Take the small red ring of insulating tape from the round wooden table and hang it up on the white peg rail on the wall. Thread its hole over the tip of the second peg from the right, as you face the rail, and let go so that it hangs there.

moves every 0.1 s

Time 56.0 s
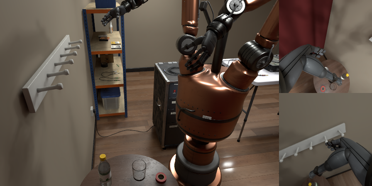C529 R461534523476544413411526538081t513490603i518589604m503590605r489590602e568488538 L541549411424561520500469595081t513510603i518411604m503411605r489410602e647490449

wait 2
Ri501500500r500491501
Rm501500500r500464495
Ri502500500m502500500r502447472
Rr502458456
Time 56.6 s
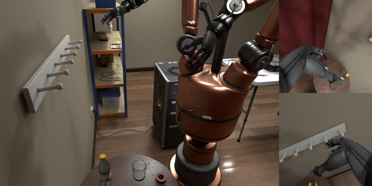C529 R461534523476544413411526538081t513490603i519589604m504590605r489552595e568488538 L541549411424561520500469595081t513510603i518411604m503411605r489410602e647490449

Rr502482464
Rr501497483
Rr500499494
Rr500500495
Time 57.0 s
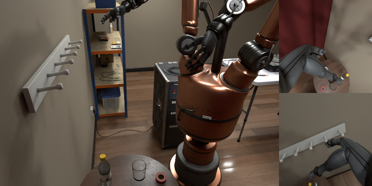C529 R461534523476544413411526538081t513489603i520589604m505590605r492533559e568488538 L541549411424561520500469595081t513510603i518411604m503411605r489410602e647490449

R500502500 L500502500
R500507500e500508500 L500507500e500508500
R500515500e500516500 L500515500e501516500
R500521500e500521500 L500521500e500521500
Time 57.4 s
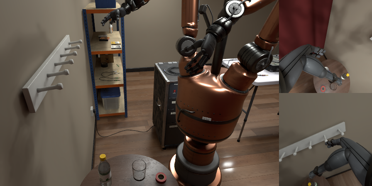C529 R461538523476544413411526538081t513489603i520589604m505590605r491534555e567491538 L541553411424561520500469595081t513510603i518411604m503411605r489410602e647493449

R500525500e499521501 L500526500e499521500
R500525500e499521501 L500525501e499521500
R500522500e500521500 L500522500e500521500
R501521500e500521500 L500520500e500521500
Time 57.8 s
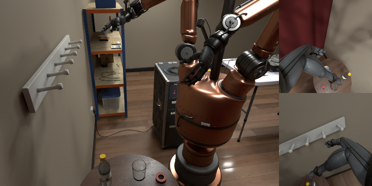C529 R461549523476544413411526538081t513489603i520589604m505590605r491534555e567500539 L541563411424561520500469595081t513510603i518411604m503411605r489410602e646502449

R501520500e501521500 L501520500e500521500
R500520500e500521500 L501520500e500521500
R500519501e500521500 L500520500e500521500
R500520500e500521500 L500520500e500521500
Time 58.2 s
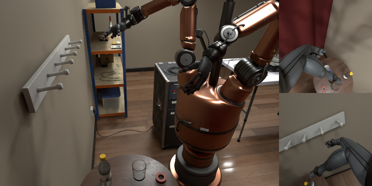C529 R461558523476544413411526538081t513489603i520589604m505590605r491534555e567510539 L541572411424561520500469595081t513510603i518411604m503411605r489410602e647511449

R500519500e501521499 L500519500e501521500
R501515500e502521498 L500514500e502521501
R501507500e502513499 L500507500e502513501
R500501500
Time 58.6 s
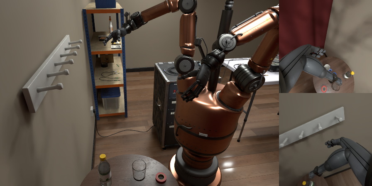C529 R461564523476544413411526538081t513489603i520589604m505590605r491534555e568518538 L541579411424561520500469595081t513510603i518411604m503411605r489410602e647519449

hold
hold
hold
R499512489502501499500
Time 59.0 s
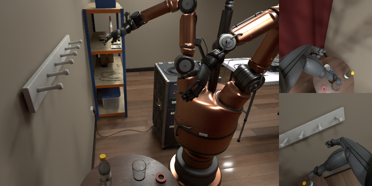C529 R461564523476544413411526538081t513489603i520589604m505590605r491534555e568517538 L541579411424561520500469595081t513510603i518411604m503411605r489410602e647519449

R498524478505503497500
R498533471507504496500
R498538467508504496500
R499541464508504496500
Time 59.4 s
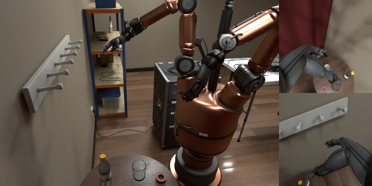C529 R460577512474553419415527545081t513489603i520589604m505590605r491534555e565517538 L541579411424561520500469595081t513510603i518411604m503411605r489410602e647519449

R500542464508504497500
R501542464508504497500
R502542465508504497500
R503543465508503498500
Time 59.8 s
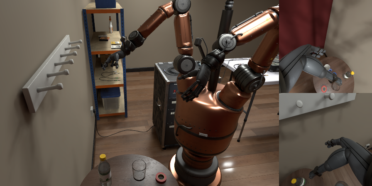C529 R461594499473562426418526552081t513489603i520589604m505590605r491534555e555519539 L541579411424561520500469595081t513510603i518411604m503411605r489410602e647519449

R505543465508503498500
R507542466508503499500
R510543466508503499500
R512543467508503499500
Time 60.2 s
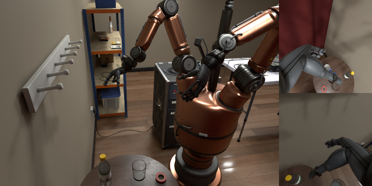C529 R464615482472572437422521559081t513489603i520589604m505590605r491534555e537523533 L541579411424561520500469595081t513510603i518411604m503411605r489410602e647519449

R514543469508503499500
R518544470508502500500
R521544471507502500500e464524457
R523542473507502500500
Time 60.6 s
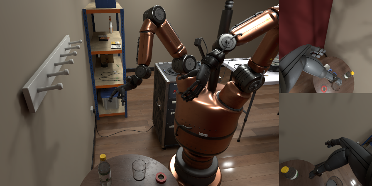C529 R471635469470580447424514563081t513489603i520589604m505590605r491534555e519532518 L541579411424561520500469595081t513510603i518411604m503411605r489410602e647519449

R526542475507501501500
R530542478506500501500
R532541480504500500500
R535540483502500500500
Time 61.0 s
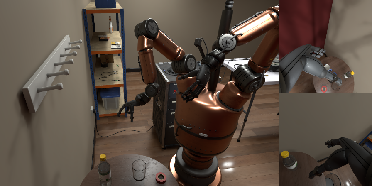C529 R482651461469584454424508565081t513489603i520589604m505590605r491534555e509546497 L541579411424561520500469595081t513510603i518411604m503411605r489410602e647519449

R536540485501499501500
R538539486500498501500
R539539487
R539539488499498501500e502548461
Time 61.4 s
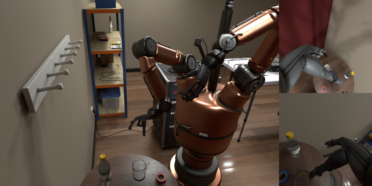C529 R500670453469584455423506564081t513489603i520589604m505590605r491534555e508564478 L541579411424561520500469595081t513510603i518411604m503411605r489410602e647519449

R538540489499497501500
R538540490499497501500
R538541489500497502500
R536542488500496502500
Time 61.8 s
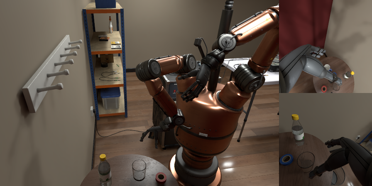C529 R517688449469582453420504560081t513489603i520589604m505590605r491534555e514586462 L541579411424561520500469595081t513510603i518411604m503411605r489410602e647519449

R534542488499496502500
R532542488499496502500
R529541488500495502500
R525537489500495502500
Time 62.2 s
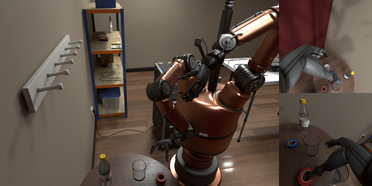C529 R530706443469581450416502555081t513489603i520589604m505590605r491534555e526607452 L541579411424561520500469595081t513510603i518411604m503411605r489410602e647519449

R520532490499496502500
R515525491499497501500
R510518493500498501500e511519500
R506510496
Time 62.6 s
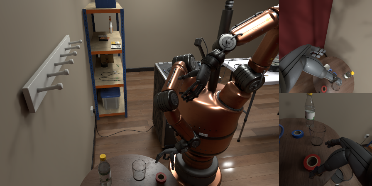C529 R537717440470580448414500551081t513489603i520589604m505590605r491534555e535619451 L541579411424561520500469595081t513510603i518411604m503411605r489410602e647519449

R502503500500499500500
hold
hold
R496509498
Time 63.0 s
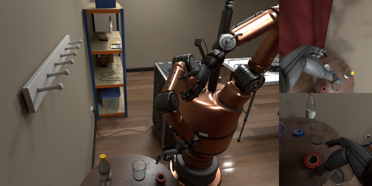C529 R538718439470580448413500550081t513489603i520589604m505590605r491534555e535620451 L541579411424561520500469595081t513510603i518411604m503411605r489410602e647519449

R493518495500498500500
R491522493500497500500
R491522492i500497501
R493521492500499499500t500506502i500495502m500497501
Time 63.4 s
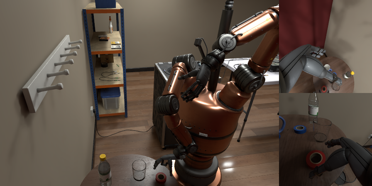C529 R535727436471580447412500548081t513489603i520588605m505590605r491534555e536625452 L541579411424561520500469595081t513510603i518411604m503411605r489410602e647519449

R494518493500499499500t500504501i500495501m500495500
R495513493t500504501i500497500
R497509495m500501499
R498504497t500508501i500501499m500498500
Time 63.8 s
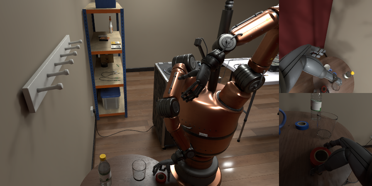C529 R533733433472580447412500547076t513494605i520580607m505585605r491534555e538630454 L541579411424561520500469595081t513510603i518411604m503411605r489410602e647519449

Rt500501500i500503498m500498500
Rt500506501m500496500
Rt500513501i500499500m500492500r500500498
Rt500503499i501502498m500494500r500500501
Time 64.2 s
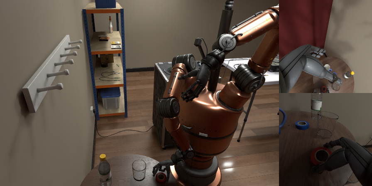C529 R532734433472580447412501547065t513502606i519579607m505581605r491534555e538630454 L541579411424561520500469595081t513510603i518411604m503411605r489410602e647519449

R501501500t500506499i501497498m500488500r500500501
R501501501500499501500t500491499i500508498m500488500
R501501501t500501500i500504500m500498500
Rt500512500i500497501m500498500r500500498
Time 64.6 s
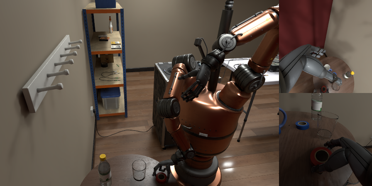C529 R532734433472580447411500546065t513501605i520584606m506572605r491534556e538630454 L541579411424561520500469595081t513510603i518411604m503411605r489410602e647519449

Rt501522499i499489501m499494499
R500500500t501521498i499490501m499490499r500500497
R500494500i500493500m499487498
R500487501i500493500m499485498r500500498
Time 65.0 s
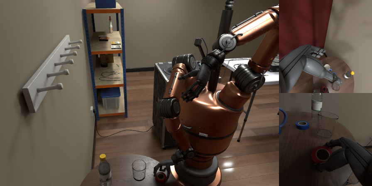C529 R533733433472580447411500546055t513508605i519576607m505575605r491534553e538630454 L541579411424561520500469595081t513510603i518411604m503411605r489410602e647519449

R500479502t500518498r500500498
R500473504i500495500r500500498
R499468507
R499465510m500487498r500501498
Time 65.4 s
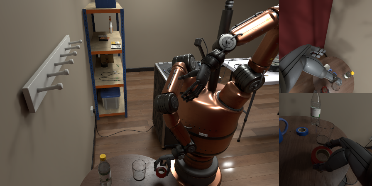C529 R533722435472580447411500546055t513507605i519574607m505574605r491534550e534620452 L541579411424561520500469595081t513510603i518411604m503411605r489410602e647519449

R500466513
R500471515
R500483510t499519498r500501498
hold
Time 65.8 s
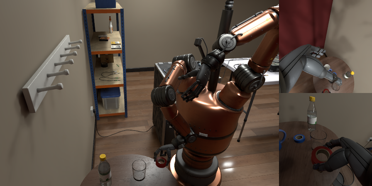C529 R532710440472580447411500546055t513507605i520574606m505574605r491535548e530611451 L541579411424561520500469595081t513510603i518411604m503411605r489410602e647519449

hold
hold
R491487504
R481474508
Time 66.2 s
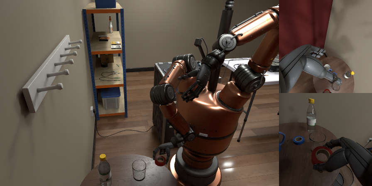C529 R530707441472580447411500546055t513507605i520574606m505574605r491536547e529609451 L541579411424561520500469595081t513510603i518411604m503411605r489410602e647519449

R474465511
R471462513e475460515
R469459514497503503500e477462516
R468459515495505506500e482467516
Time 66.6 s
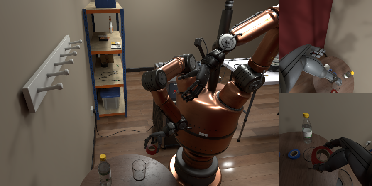C529 R517690447469578445413499548055t513507605i520574606m505574605r491536547e519593456 L541579411424561520500469595081t513510603i518411604m503411605r489410602e647519449

R468459516492507509500
R469459516490509511500
R469461516490510512500
R468461517489510513500
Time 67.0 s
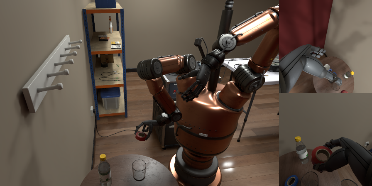C529 R503672453450563441420493560055t513507605i520574606m505574605r491536547e514581463 L541579411424561520500469595081t513510603i518411604m503411605r489410602e647519449

R468462518489510513500
R468462519489511513500
R467463519490511513500e499478510
R468463520490510512500e501477510
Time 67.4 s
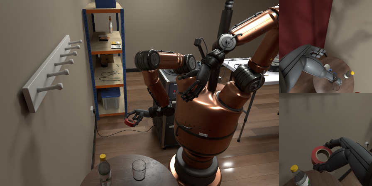C529 R489657461433545441431489571055t513507605i520574606m505574605r491536547e511572469 L541579411424561520500469595081t513510603i518411604m503411605r489410602e647519449

R469463520489510512500e502477510
R468464522489510512500e503479510
R468465522489510512500
R468465523490510513500
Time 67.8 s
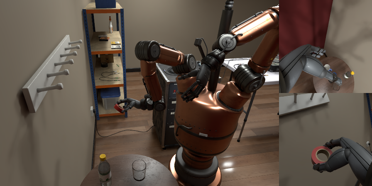C529 R473639471417519448446491583055t513507605i520574606m505574605r491536547e511563474 L541579411424561520500469595081t513510603i518411604m503411605r489410602e647519449

R468465524490510513500
R469465525489510512500
R469465525489510512500
R470464526489510513500
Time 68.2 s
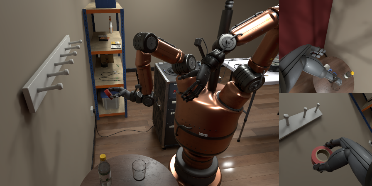C529 R461625481409498458458495591055t513507605i520574606m505574605r491536547e509555484 L541579411424561520500469595081t513510603i518411604m503411605r489410602e647519449

R470464526490510513500
R471464527490510512500
R471464527489510512500t499519498m501487498r500501500
R472464527489510512500
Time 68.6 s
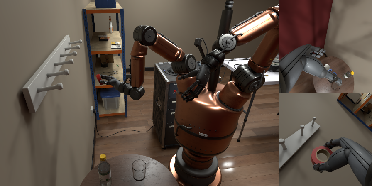C529 R446607494407473476474505596055t512507605i520574606m506574605r491536547e508549494 L541579411424561520500469595081t513510603i518411604m503411605r489410602e647519449

R473465526490510512500
R474466524490509511500
R477469522491508510500
R481474519493507508500
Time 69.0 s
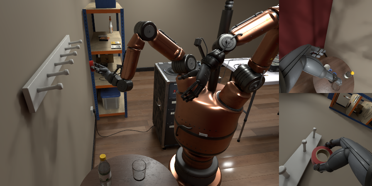C529 R436592505411456493485516598054t512507605i520574607m506574605r491537547e509545501 L541579411424561520500469595081t513510603i518411604m503411605r489410602e647519449

R486480515496504505500
R490484511498502502500
R495491506
R499497502
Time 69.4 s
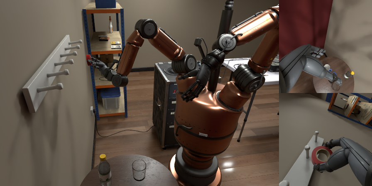C529 R432587509412453497487518598055t512507605i520574606m506574605r491537547e509543504 L541579411424561520500469595081t513510603i518411604m503411605r489410602e647519449

hold
Rt501519498i498496500
R500498501
R498490507500499500500
R496482513
